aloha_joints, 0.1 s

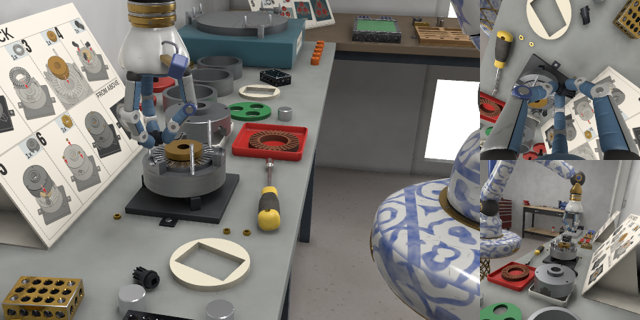R joints 8 26 27 91 -12 65 11, 533 102 148, 1 2 -100, 98 17 2, 14, tips 0 -12 146, 16 9 146, -13 7 146. Torso joints 450. Base. Camera 264 733 426, 21 -88 -42, -97 -24 0
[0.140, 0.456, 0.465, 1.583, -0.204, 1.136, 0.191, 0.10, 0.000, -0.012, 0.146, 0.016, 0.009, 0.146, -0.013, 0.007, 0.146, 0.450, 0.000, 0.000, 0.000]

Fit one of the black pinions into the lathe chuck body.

[0.282, 0.473, 0.539, 1.546, -0.243, 1.183, -0.339, 0.00, 0.000, -0.004, 0.142, 0.002, 0.002, 0.139, 0.000, 0.000, 0.139, 0.450, 0.000, 0.000, 0.000]
